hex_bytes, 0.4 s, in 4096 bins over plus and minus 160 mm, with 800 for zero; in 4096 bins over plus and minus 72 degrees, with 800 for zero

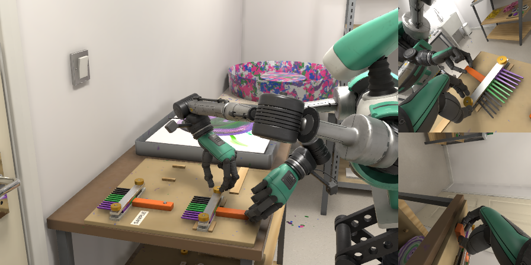R 129 545 1006, -73 65 19, -26 0 -97, 17, tips 14 32 123, 23 65 125, 6 63 125, -10 41 57, -22 41 52. L 48 519 1102, -1 100 0, -84 0 55, 23, tips 15 -27 124, 24 -63 125, 6 -66 125, -10 -43 56, -22 -42 51. Base. Camera 577, 0 32 95, 100 0 0

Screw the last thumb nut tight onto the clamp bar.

800800800800800800F998008008008008008008008008007FB80D7F27FA8107F37EE7E67F580580A2BAA9880080F7FF8007D280C8007EA80080681484180381584C800800800
